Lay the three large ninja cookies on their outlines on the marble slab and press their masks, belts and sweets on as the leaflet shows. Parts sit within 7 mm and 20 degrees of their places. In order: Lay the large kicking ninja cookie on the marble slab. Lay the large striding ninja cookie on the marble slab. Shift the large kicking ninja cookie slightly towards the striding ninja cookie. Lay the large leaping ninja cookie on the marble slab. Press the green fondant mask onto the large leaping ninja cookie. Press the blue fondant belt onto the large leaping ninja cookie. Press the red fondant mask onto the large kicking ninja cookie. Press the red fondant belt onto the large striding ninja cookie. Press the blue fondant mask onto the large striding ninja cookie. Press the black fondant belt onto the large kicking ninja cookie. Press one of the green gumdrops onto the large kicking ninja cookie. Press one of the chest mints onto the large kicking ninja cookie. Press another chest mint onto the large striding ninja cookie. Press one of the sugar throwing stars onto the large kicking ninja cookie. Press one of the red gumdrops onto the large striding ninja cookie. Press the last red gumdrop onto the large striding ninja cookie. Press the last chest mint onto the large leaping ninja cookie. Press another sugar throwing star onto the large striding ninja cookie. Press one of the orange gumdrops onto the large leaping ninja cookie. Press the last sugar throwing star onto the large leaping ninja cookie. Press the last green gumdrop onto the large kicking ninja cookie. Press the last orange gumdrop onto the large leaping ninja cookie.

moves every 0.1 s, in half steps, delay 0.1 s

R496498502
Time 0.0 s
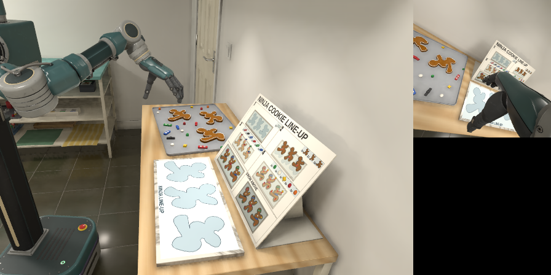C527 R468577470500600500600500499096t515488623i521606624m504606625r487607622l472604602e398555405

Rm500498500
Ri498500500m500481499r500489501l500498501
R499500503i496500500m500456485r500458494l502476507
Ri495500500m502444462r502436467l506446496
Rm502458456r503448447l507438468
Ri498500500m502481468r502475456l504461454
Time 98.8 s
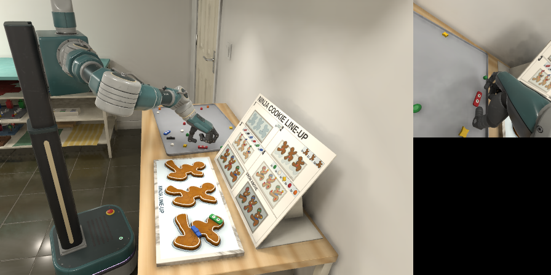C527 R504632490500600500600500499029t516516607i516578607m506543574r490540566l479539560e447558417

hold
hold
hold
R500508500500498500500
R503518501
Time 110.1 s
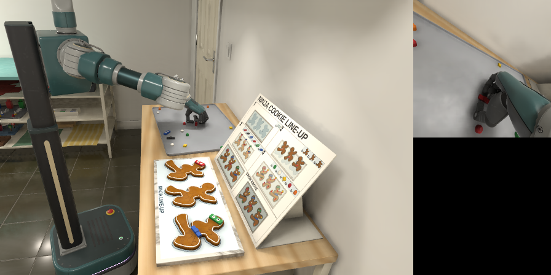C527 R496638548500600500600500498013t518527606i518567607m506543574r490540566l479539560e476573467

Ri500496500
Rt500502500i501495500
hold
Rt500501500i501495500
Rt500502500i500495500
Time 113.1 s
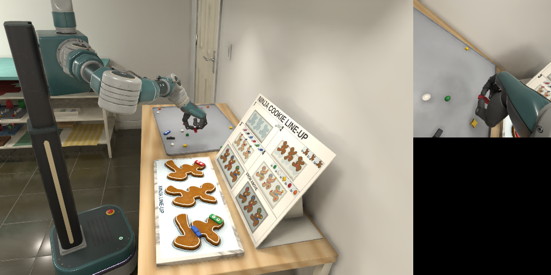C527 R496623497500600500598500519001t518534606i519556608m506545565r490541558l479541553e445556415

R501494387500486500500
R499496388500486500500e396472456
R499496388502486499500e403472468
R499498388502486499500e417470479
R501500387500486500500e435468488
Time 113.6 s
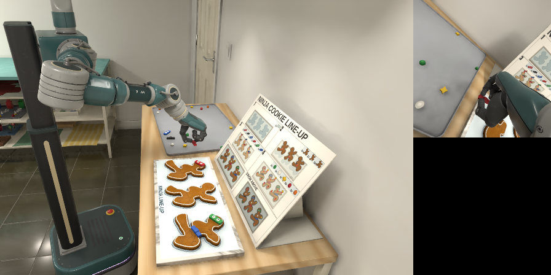C527 R496622468500600500595500532001t518534606i519556608m506545565r490541558l479541553e418549402

R501500387500486500500e446470494
R501502387500486500500e454484495
R500504390500484500500e462508493
R500508394500484500500
R499510403499486498500
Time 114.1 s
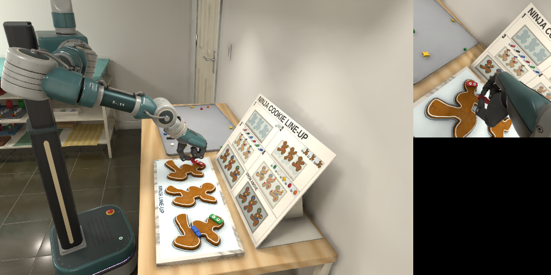C527 R496623438500600500590500544001t518534606i519556608m506545565r490541558l479541553e403544400

R499514412499488498500
R500518425500488500500
R500522438498490501500
R501528455498492501500
R499532474
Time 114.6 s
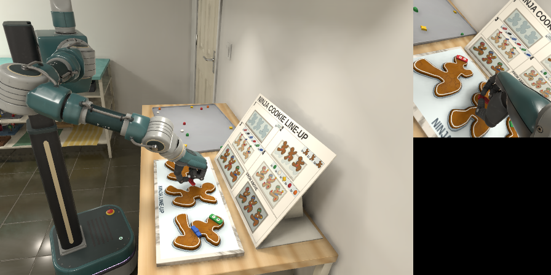C527 R496627415500600500585500553001t518534606i519556608m506545565r490541558l479541553e399552399

R501528488
R500522496
R498514501
hold
hold
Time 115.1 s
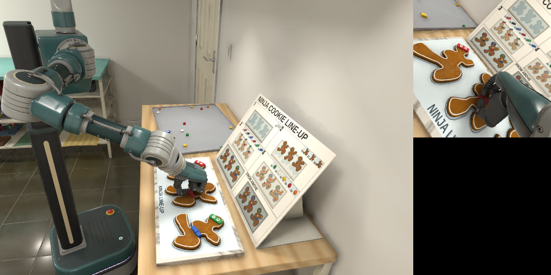C527 R496634411500600500584500554001t518534606i519556608m506545565r490541558l479541553e401555399

hold
R499500503t500501500i500498499
R499498503t500500501i500499500
R499496503t500499500i500501500
R499494503t500498500i500502500
R499484503t500497500i500503499
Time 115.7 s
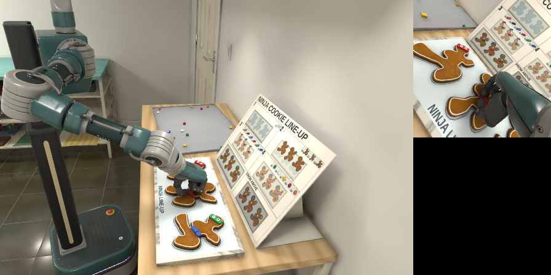C527 R496633411500600500584500554002t518534607i519556608m507545565r490541558l479541553e401555399

R498472505500498500500t500496501i500503500
R494460516500492500500t500492500i499510500m500499503r500500502l500499502
R490454531500486500500t500495499m500500506r500499504l501498503
R485456553500474500500t500497499m500500506l501497503
R480462575500462500500i499502500m500500506l501498503
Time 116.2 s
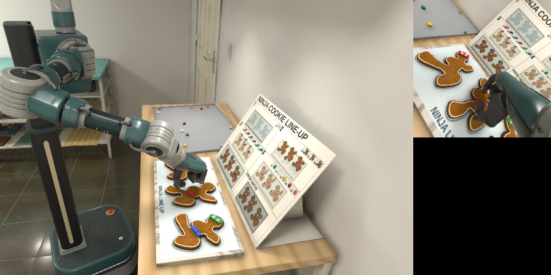C527 R495626414500600500581500559014t518526606i518566608m507544568r490541560l478540554e399553399

R474472591500452500500r500500502l500500502
R472478601500448500500r500500502l500500502
R470484606502446499500m500500501r500500502
R471488608503446501500r500500502l500500502
R468492607501446502500r500500502
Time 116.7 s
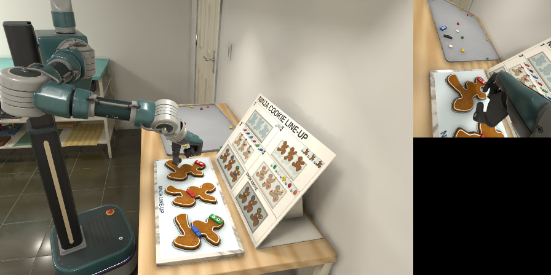C527 R489619437501600500551500586015t518526606i517568608m507544574r490540563l479538558e401553399

R469494609501444502500r500500502e551508505
R469496609500444500500e558512511
R470498606500446500500
R468500607501446502500
R468502607503444501500
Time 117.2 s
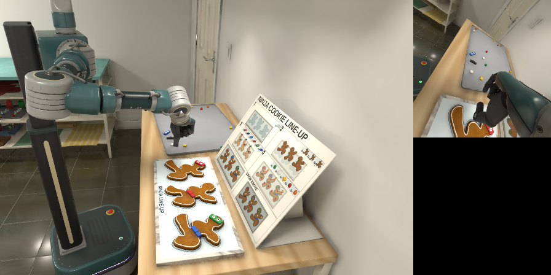C527 R482618465501600499504501600015t518526606i517568608m507544574r490540566l478539559e415555401

R468504607503444501500
R469504605500446500500
R467506606500446500500
R467510606500446500500
R468514603501448502500
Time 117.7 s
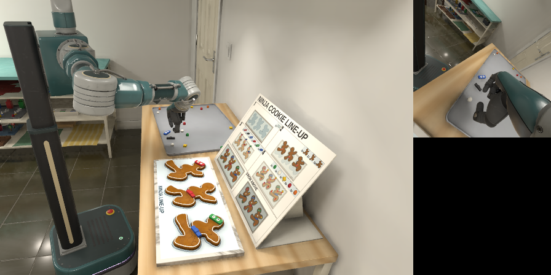C527 R474619492500600500455500589015t518526606i517568608m507544574r490540566l478539559e438555411

R471518599502450499500e594506580
R474524587502456499500e581502579
R476528573502462499500
R481534550500472500500
R486538533500482500500
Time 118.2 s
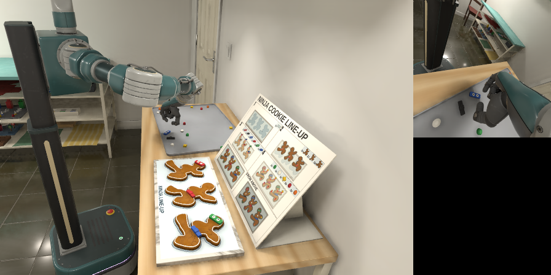C527 R468625516500600500422500563015t518526606i517568608m507544574r490540566l478539559e461557431

R492534517
R494526507502498499500
R497514499
hold
R498500501
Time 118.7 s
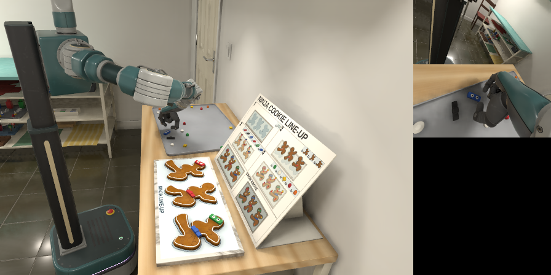C527 R466632521500600500417500556015t518526606i517568608m507544574r490540566l478539559e465560437

hold
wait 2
R495508503
R492516506
R492522506500502500500
R492522506
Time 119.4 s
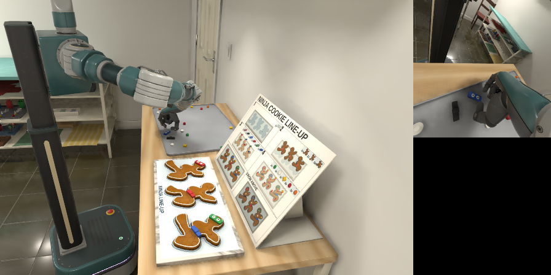C527 R466634521500600500417500556015t518526606i517568608m507544574r490540566l478539559e466560437

R495518503
R496512502
hold
hold
hold
